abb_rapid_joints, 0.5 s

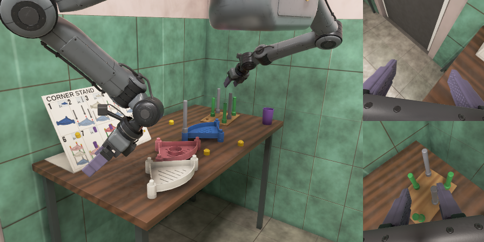R joints -29 56 8 99 -10 -36 -105, 449 -604 936, 65 -37 -66, -49 -87 0, 48. L joints 64 54 -135 124 -41 -91 8, 275 363 883, 56 44 -70, 62 -78 0, 94. Torso joints 623. Base. Camera -385 782 1245, 62 -72 -31, -76 -65 1
T_ROB_R: MoveAbsJ [-28.9,55.7,8.1,99.4,-9.6,-36.1,-105.2], vmax, fine, tool0;
T_ROB_R: g_MoveTo 47.7;
T_ROB_L: MoveAbsJ [64.3,54.5,-134.8,124.3,-41.4,-90.8,7.9], vmax, fine, tool0;
T_ROB_L: g_MoveTo 94.0;
Set_torso [622.5];
Set_base [0.0,0.0,0.0];

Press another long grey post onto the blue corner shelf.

T_ROB_R: MoveAbsJ [-22.8,54.1,2.7,90.0,-7.2,-31.2,-107.9], vmax, fine, tool0;
T_ROB_L: MoveAbsJ [64.3,54.6,-134.8,124.3,-41.4,-90.8,7.9], vmax, fine, tool0;
Set_base [0.1,0.0,0.0];
